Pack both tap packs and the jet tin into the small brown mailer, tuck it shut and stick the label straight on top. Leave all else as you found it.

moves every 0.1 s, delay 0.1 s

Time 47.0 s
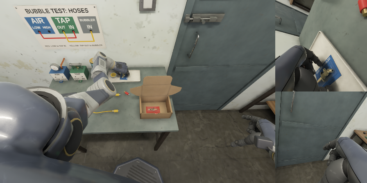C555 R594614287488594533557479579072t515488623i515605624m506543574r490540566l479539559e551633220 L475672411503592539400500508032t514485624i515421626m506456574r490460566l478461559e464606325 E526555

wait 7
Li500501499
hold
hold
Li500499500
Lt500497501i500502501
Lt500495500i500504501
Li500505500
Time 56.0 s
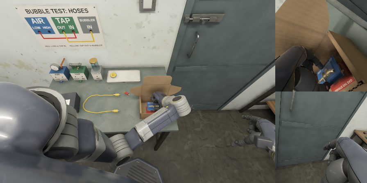C555 R594614288488594533557480579072t515488623i515605624m506543574r490540566l479539559e551633220 L526663340461592499502500400019t514477624i516430625m507456566r490458558l479459553e481629273 E526555

L499510499t500498500i500502500m500500499r500500499l500500499
Lt501501500i500499500m500501501r500501501l500501501
Lt501502500i500497500
L499500500t501504500i500497500
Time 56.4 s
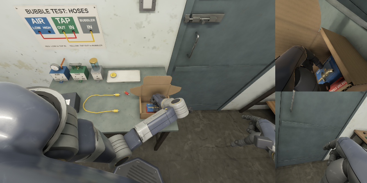C555 R594614288488594533557479579072t515488623i515605624m506543574r490540566l479539559e551633220 L526667341461592499502500400021t514478624i516428626m507456565r490458558l478459553e480630273 E526555

Lt500505500i500496500
Lt500505500i499493500m500500504r500500502l500500502
Li499493500m500500506r500502503
Lm500500506r500502504
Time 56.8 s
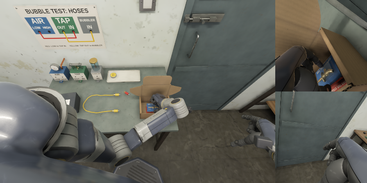C555 R594614288488594533557480579072t515488623i515605624m506543574r490540566l479539559e551633220 L526667341461592499502500400029t514484624i515422626m507457568r490459560l478460554e480630273 E526555

Li500500499m500500504r500502503l500500502
Lt501500500r500500502
Li500502500r500500502
Lm500500501r500499503l501501503
hold
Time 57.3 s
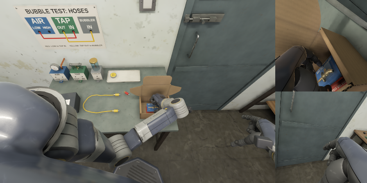C555 R594614288488594533557479579072t515488623i515605624m506543574r490540566l479539559e551633220 L526667341461592499502500400030t515484624i515421625m507457573r490461564l478460557e480630273 E526555

hold
hold
hold
hold
L499499499
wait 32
L500478497
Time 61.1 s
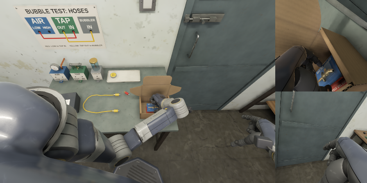C555 R594614288488594533557480579072t515488623i515605624m506543574r490540566l479539559e551633220 L526667340461592499502500400030t515484624i515422626m507457574r490460566l479461559e480630273 E526555

L501456494
L500450492
L494454492499501500500t500501500i500499500
L481462492499503500500
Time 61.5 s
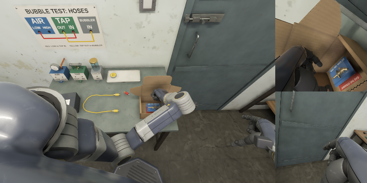C555 R594614288488594533557479579072t515488623i515605624m506543574r490540566l479539559e551633220 L526649338461592500502500400030t515484624i515422626m507457574r490460566l479461559e483629274 E526555

L467470492500504500500t500503500i500498500
L457475492500505500500t500502500
L453478492500506500500t500503500i500497500
L453480493500506500500
